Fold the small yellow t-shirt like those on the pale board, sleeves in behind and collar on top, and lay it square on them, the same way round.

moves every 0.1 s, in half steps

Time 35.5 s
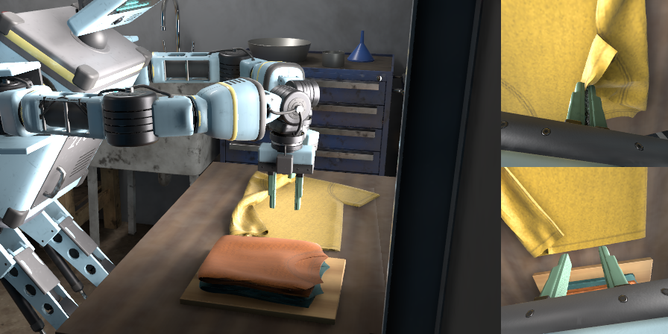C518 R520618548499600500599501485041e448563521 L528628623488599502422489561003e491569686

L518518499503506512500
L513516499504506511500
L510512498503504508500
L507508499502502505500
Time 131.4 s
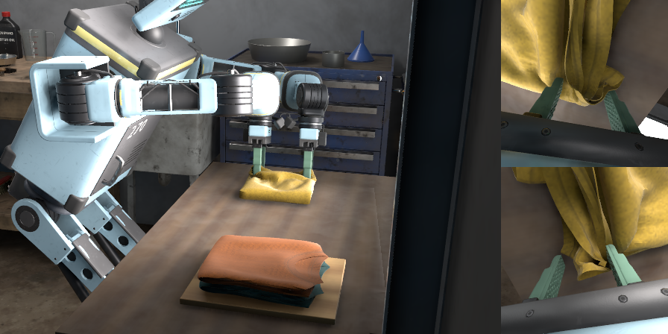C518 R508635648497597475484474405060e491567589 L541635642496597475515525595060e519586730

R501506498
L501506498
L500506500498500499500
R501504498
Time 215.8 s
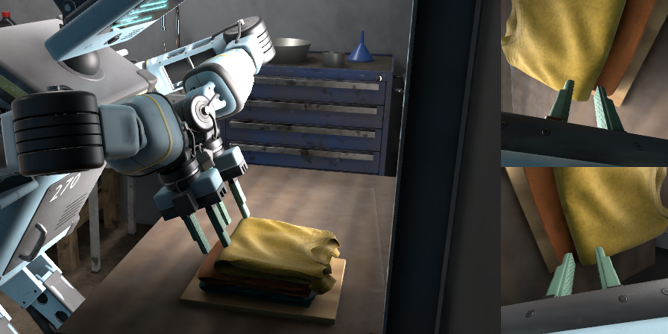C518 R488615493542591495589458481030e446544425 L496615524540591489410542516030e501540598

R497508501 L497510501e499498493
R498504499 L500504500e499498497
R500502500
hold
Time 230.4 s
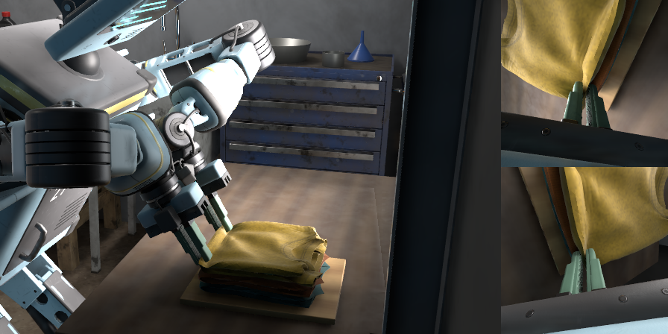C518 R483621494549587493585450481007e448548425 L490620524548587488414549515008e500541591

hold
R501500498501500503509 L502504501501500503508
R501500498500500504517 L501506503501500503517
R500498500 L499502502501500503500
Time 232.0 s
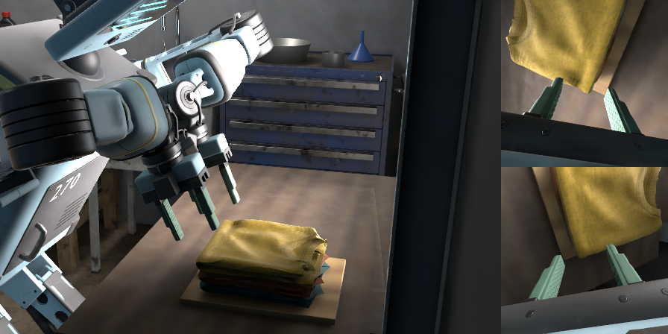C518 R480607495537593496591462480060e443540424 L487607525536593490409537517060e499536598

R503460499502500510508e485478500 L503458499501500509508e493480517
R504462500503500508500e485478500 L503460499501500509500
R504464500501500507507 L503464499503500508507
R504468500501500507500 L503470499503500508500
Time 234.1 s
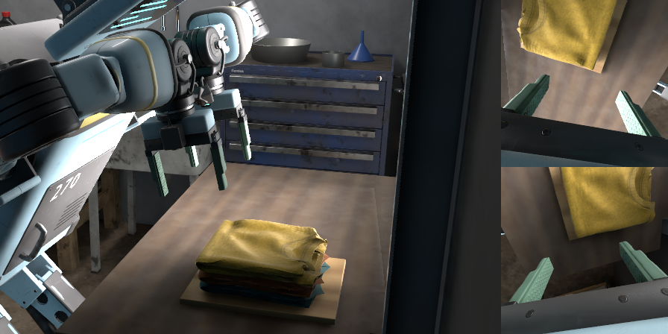C518 R478586492519598499596482481095e438536422 L488586531518598494404519519095e497531608

R491476492499500506504 L498478514503500508504
R491478492501500509500 L496478514504500506500
R493480491501500509503 L498478514504500506503e493490512
R491478490499500506500 L497478516503500508500
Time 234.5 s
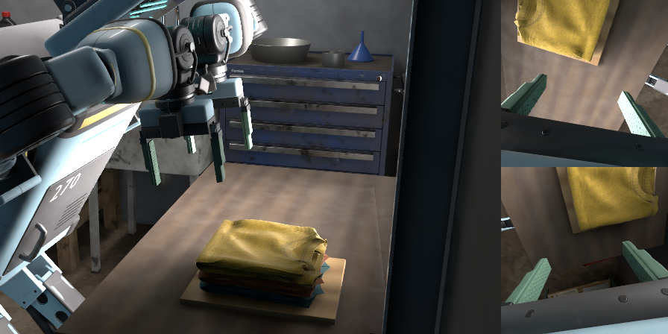C518 R476581490513599499597487481102e436535421 L487581534513599496403513519102e496529611

R491478492499500506504 L497478516503500508504
R491478492501500509500 L497478516502500505500
R491480490501500509503 L498478514502500505503
R493480491499500506500 L499480513503500508500
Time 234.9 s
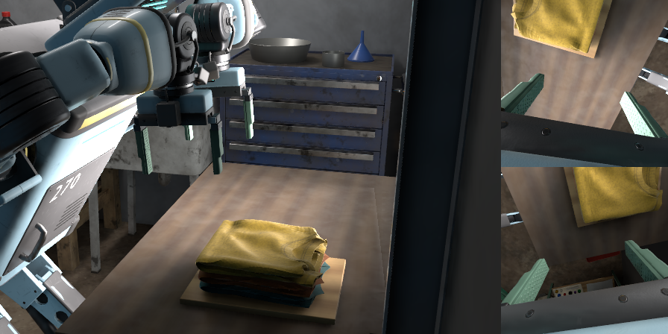C518 R474577488507600499598493481109e435534421 L486576537508600498402508520109e495529614

R494484493500500504500 L497484512
R495490496 L499490508501500503500
R497494497499500502500 L500494504501500503500
R499496497499500502500 L499496502
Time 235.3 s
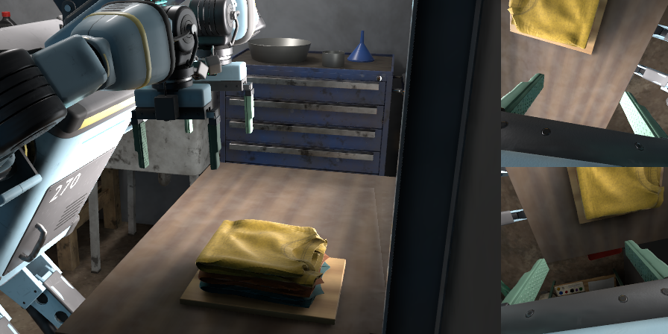C518 R473574487505600499598495481109e434533421 L486574539505600499402505519109e495529615

hold
L500500500
hold
hold
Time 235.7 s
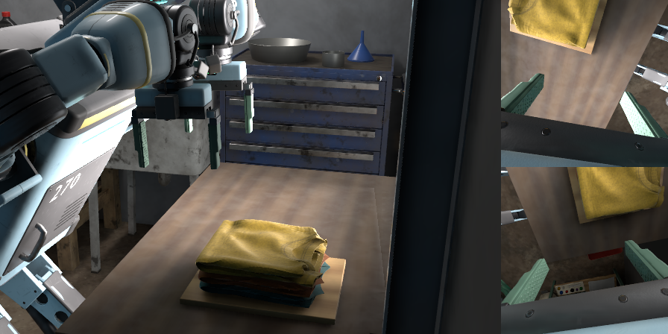C518 R473574487505600499598495481109e434533421 L486574539505600499402505519109e495529615

hold
hold
hold
hold
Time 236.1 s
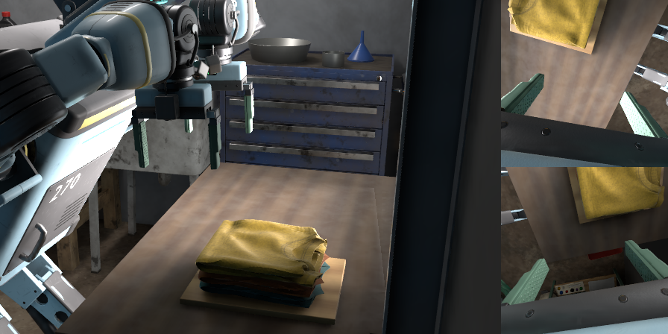C518 R473574487505600499598495481109e434533421 L486574539505600499402505519109e495529615

done
